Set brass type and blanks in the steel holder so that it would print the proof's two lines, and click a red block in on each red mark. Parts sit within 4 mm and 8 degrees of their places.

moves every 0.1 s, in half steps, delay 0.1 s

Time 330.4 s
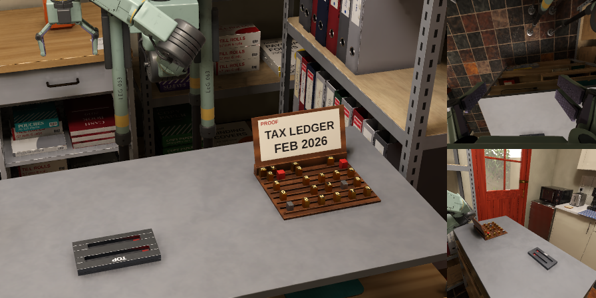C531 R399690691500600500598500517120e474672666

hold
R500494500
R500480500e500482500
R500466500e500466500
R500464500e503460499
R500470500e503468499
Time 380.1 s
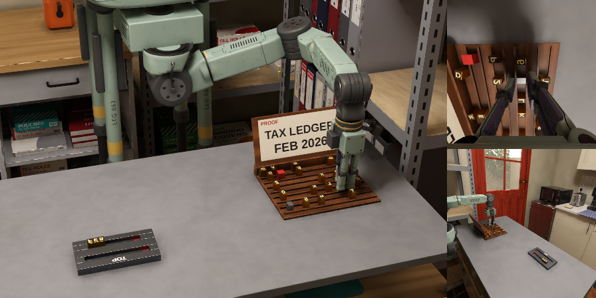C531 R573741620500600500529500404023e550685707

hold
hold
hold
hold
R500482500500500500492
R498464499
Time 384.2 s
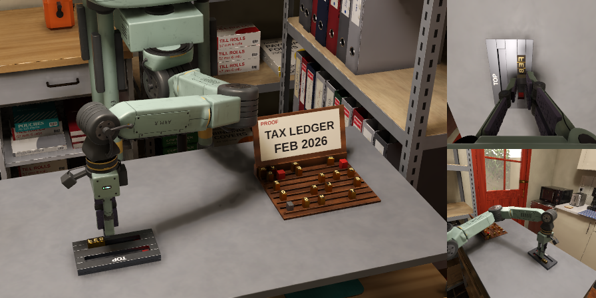C531 R439733563500600500471500596016e509690618

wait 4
R500502500
R500504500497500498500
R500508500494500499500
R501510503494500499500
R499510502494500499500
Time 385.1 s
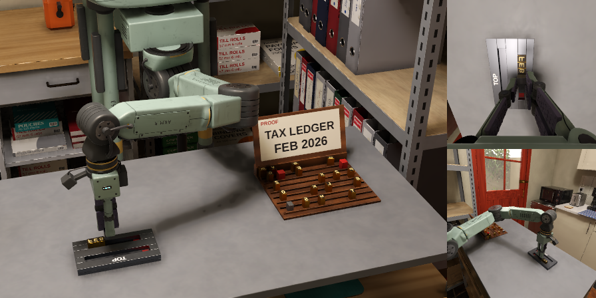C531 R439734563501600498471502596016e509690618

R499510502495500497500
R499510502497500498500
R500510500
R500510500
R500510500
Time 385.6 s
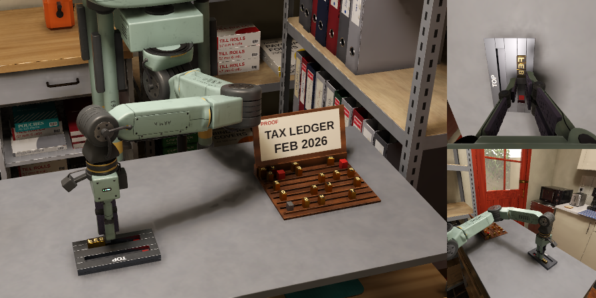C531 R439737563502600494471507595016e510691619

R500510500
R500510500502500501500
R501510498503500502500
R498508499506500501500
R498504499
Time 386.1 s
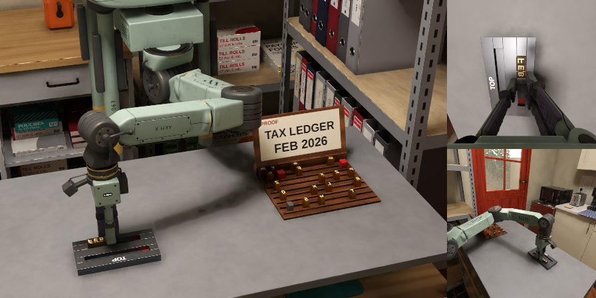C531 R439740563502600494471506595016e511693619

hold
hold
R500500500500500500510
R500500500500500500507
hold
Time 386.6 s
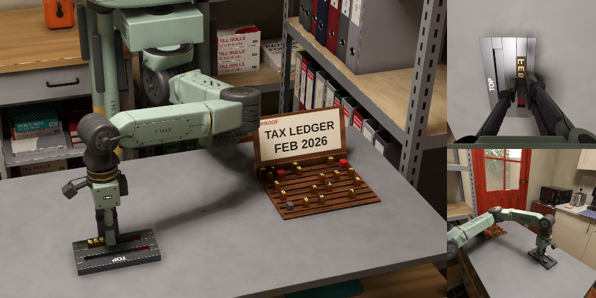C531 R439740563502600497471504596017e510693618

hold
hold
hold
R500482500
R503464502500496500500
R522454514499480502500
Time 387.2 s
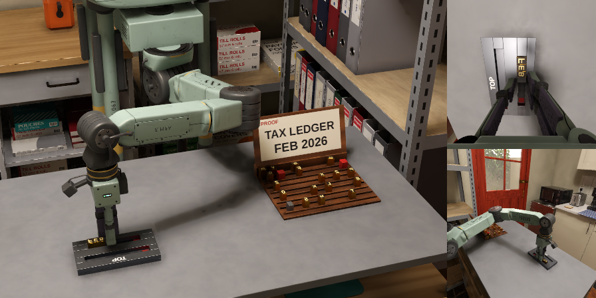C531 R439738563502600497470504595023e510692618

R544456527501462503500
R565464539501446503500
R576472544501434503500
R579480546502428501500e563486560
R578484545502428501500e558490560
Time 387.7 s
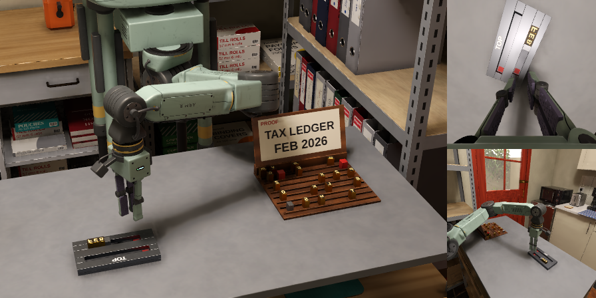C531 R454728572501600497432503573023e521686628

R576488544502426501500
R572490543501426503500
R569494541501428503500
R567494540502428501500
R567494540502428501500
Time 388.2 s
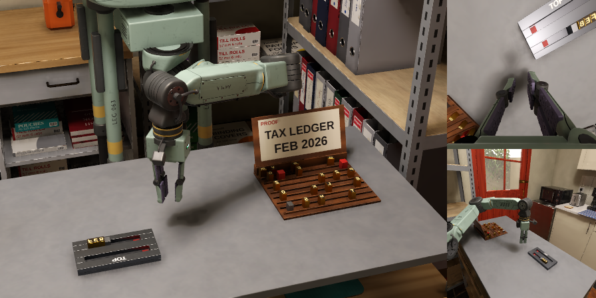C531 R472726582500600497402501521023e535683646

R565494539502428501500
R565496539502428501500
R565498539502426501500
R565500539502428501500
R567500540502428501500
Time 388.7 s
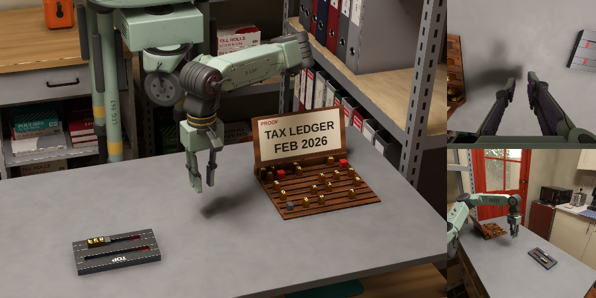C531 R491724594501600498413500450023e543678665

R569500541502426501500
R569502541502426501500e511490575
R571504542500428500500e510500572
R574506543500428500500e515520568
R576508544502428501500e513522567
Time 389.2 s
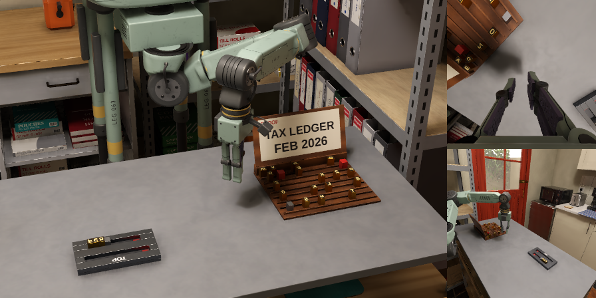C531 R510725605500600499464499407023e546675685

R578512545502430501500e504508571
R576516544503434499500e498500570
R571524544503442499500
R553530532500456500500
R530534517500472500500
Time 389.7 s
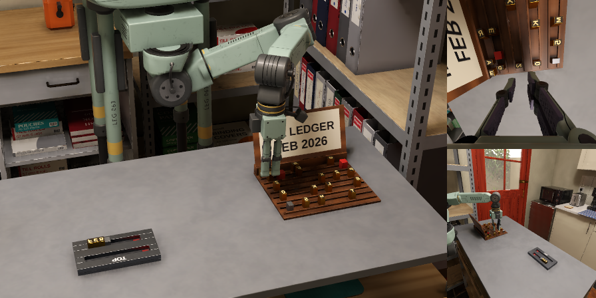C531 R527729616500600500518500402023e548678703

R512530507501486498500
R503522502
R500512500
hold
hold
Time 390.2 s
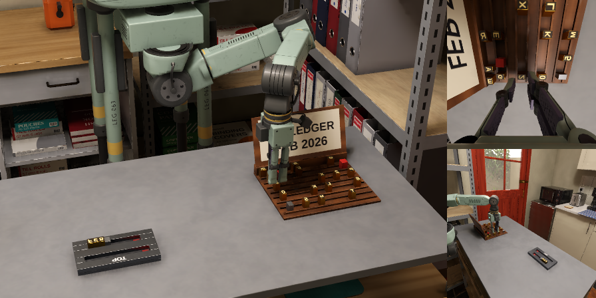C531 R532735618500600500531500405023e548680707

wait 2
R500502500
R500506500
R500510500
R500510500
R500510500
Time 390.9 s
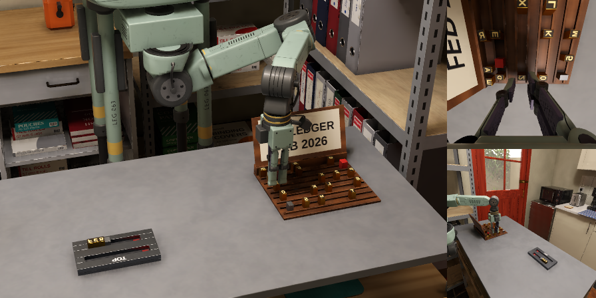C531 R531737618500600500531500405023e548680707

R500510500
R500510500
R500510500
R500508500
R500506500
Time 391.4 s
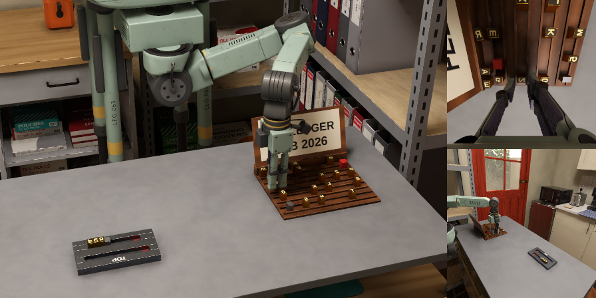C531 R532740618500600500531500405023e548681707

R500504500
hold
R500502500500500500490
hold
hold
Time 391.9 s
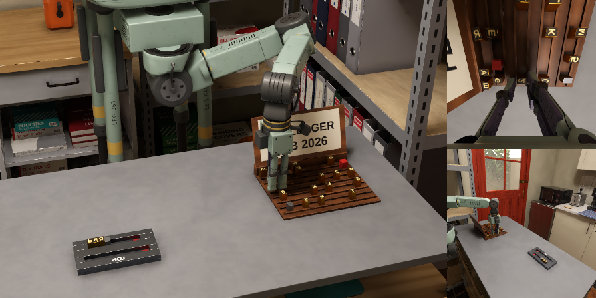C531 R532740618500600500531500405020e548682707

hold
hold
hold
R500482500500500500492
R498462499500502500500
R493450496500510500500
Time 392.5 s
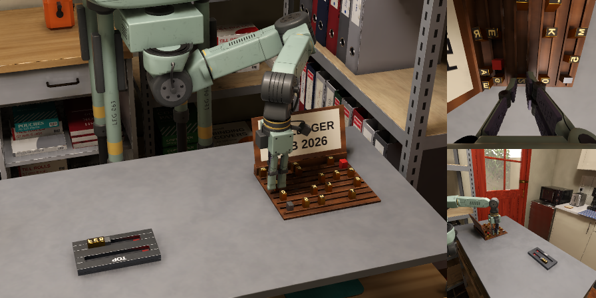C531 R532739618500600500531500405016e548681707

R485448490500518500504
R463454477500536500500
R438466463500552500500
R427476455500562500500
R427482455500566500500e505508425
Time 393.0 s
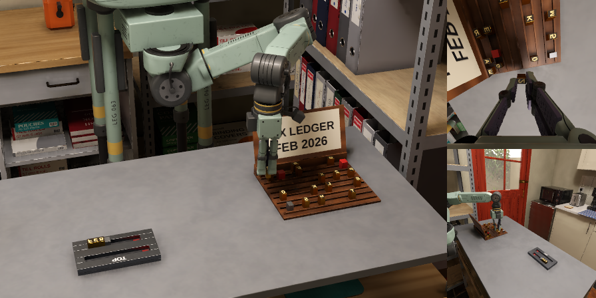C531 R526728615500600500511500401016e547677700

R428486456500568500500
R432490458500568500500
R433492460501570503500
R435494461499570502500
R437496461499568502500
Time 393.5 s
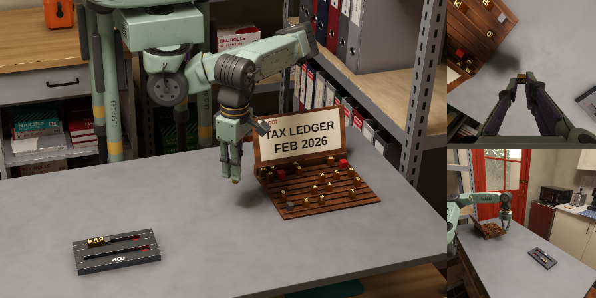C531 R505724602500600500446500416016e547679680

R439496462500568500500
R438498463500570500500
R440498464500568500500
R440498464499568502500
R441500463497568501500e475522434
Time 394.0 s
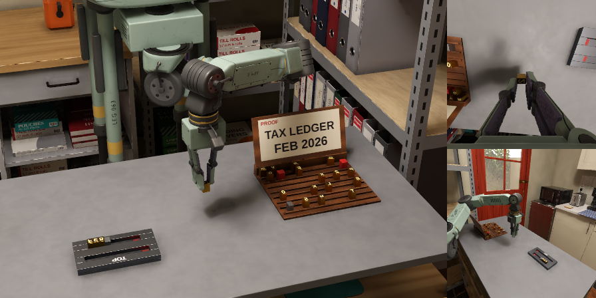C531 R490723593500600501409500459016e543682661

R440502464497570501500e470516435
R440502464500568500500e465488448
R438502463500568500500e461482451
R437502461499568502500
R435504460499568502500
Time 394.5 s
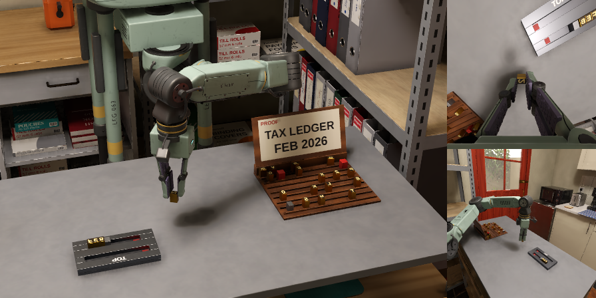C531 R472723582500600501404500528016e534682644

R434506459497568501500
R431510459498568499500
R428514457500568500500
R429518458500562500500e444500453
R436520462497554501500e449490465
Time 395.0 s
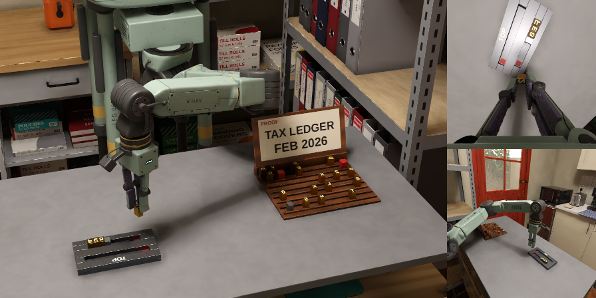C531 R454725571500600501439499579016e520686628

R454522472497542501500e465498476
R469524481499530502500e477512480
R483524489499516502500
R493518496499506502500
R500510500500502500500
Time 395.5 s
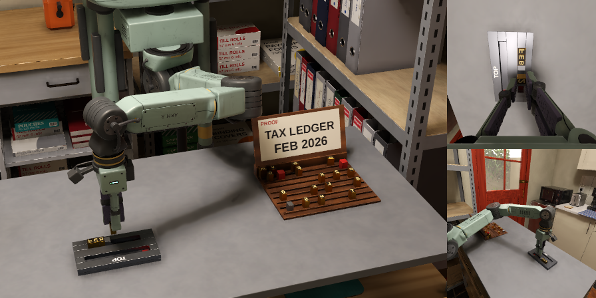C531 R443731564500600500470500595016e511687621

hold
R500500500500500500500
hold
hold
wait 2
R500502500498500499500
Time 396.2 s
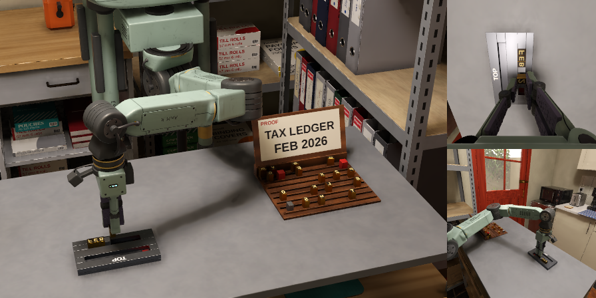C531 R442733564500600500471500596016e511687620

R501504503497500498500
R501508503494500499500
R499510502494500499500
R499510502494500499500
R499510502494500499500
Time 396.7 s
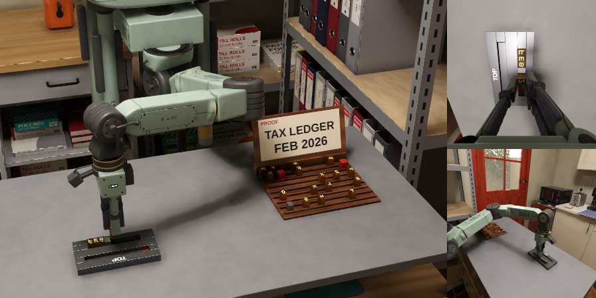C531 R442734564501600496471504596016e512687621

R502510501
R500510500498500499500
R500510500
R499510502
R500510500502500501500
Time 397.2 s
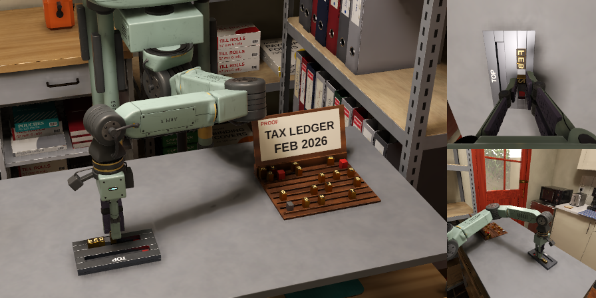C531 R442737564502600493471507595016e513688622

R500510500503500502500
R498510499504500500500
R498508499504500500500
R498506499
hold
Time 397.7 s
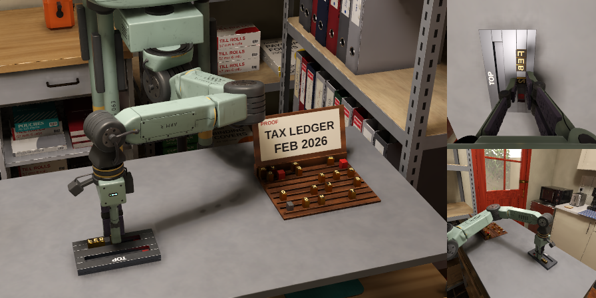C531 R442740564501600496471504596016e513690621

hold
R500500500502500501510
R500500500502500501507
hold
hold
hold
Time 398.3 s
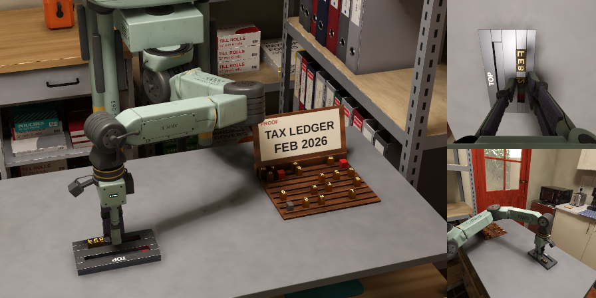C531 R442740564501600497471503596023e513690621

hold
R500482500500498500500
R505464503500492500500
R525456512500478500500
R549462523499460502500
R569468532499442502500
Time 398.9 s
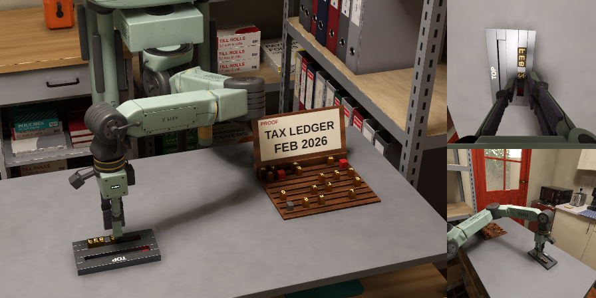C531 R444734565501600497464503593023e513687622

R578474536501432503500
R578482537501430503500
R576486536502428501500
R573488534502428501500
R569490532502430501500
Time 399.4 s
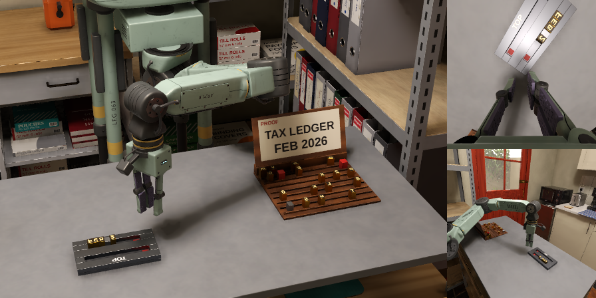C531 R464727574501600497417502556023e528681638

R568492531502430501500
R567494532501428503500
R567496532501428503500
R565496531502430501500e527490558
R564496529502430501500e527506550
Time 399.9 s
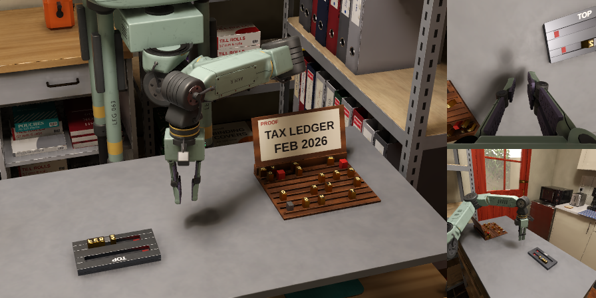C531 R482725583500600497400500493023e537676655

R566498530502428501500e528518548
R568500531502428501500e524508552
R568500531502428501500
R568500531502428501500
R567502532502430501500
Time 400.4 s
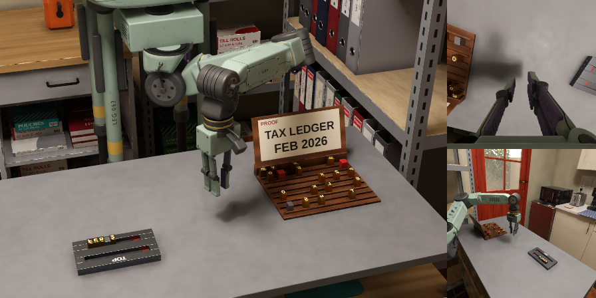C531 R500725591500600498426499433023e544677670

R571504533502428501500e515506556
R573504534501428498500e517522551
R578508536501428498500
R578510536502430501500
R578516536502434501500
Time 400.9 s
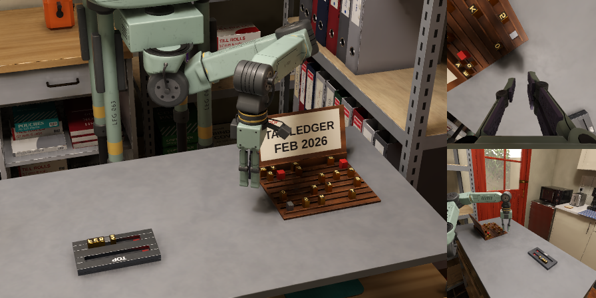C531 R519726600500600499482499402023e547678685

R573524534501442498500
R551530524501458498500
R531532515500472500500
R513528505500486500500
R503522502
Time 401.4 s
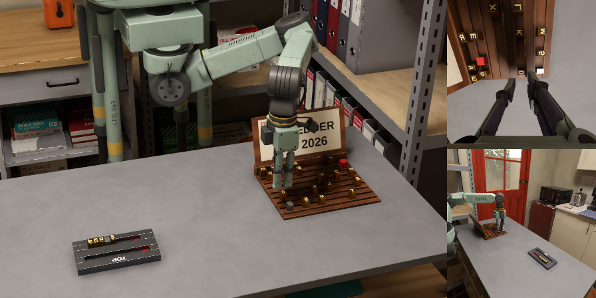C531 R534732607500600500526500403023e548678697

R498512499
hold
hold
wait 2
R500502500
R500506500
